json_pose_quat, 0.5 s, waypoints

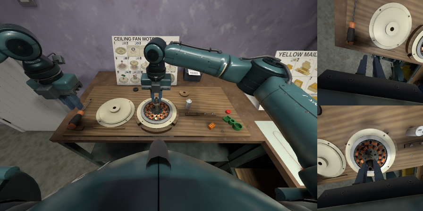R 447 10 127, 0 1 -100, -2 -100 -1, 19. L 365 303 176, 1 0 -100, 0 -100 0, 18. Base. Head 0 48. Camera 106 0 464, 67 0 -74, 0 -100 0
{"right": {"position": [0.447, 0.010, 0.127], "rotation": [0.004, -1.000, 0.009, 0.000], "gripper": 0.019}, "left": {"position": [0.365, 0.303, 0.176], "rotation": [0.002, -1.000, 0.001, -0.005], "gripper": 0.018}, "base": [0.000, 0.000, 0.000], "head": [0.000, 0.839]}

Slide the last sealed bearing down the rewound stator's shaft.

{"right": {"position": [0.447, 0.010, 0.081], "rotation": [0.004, -1.000, 0.008, 0.002]}, "left": {"position": [0.366, 0.303, 0.176], "rotation": [0.000, -1.000, 0.005, -0.002]}, "head": [-0.002, 0.837]}
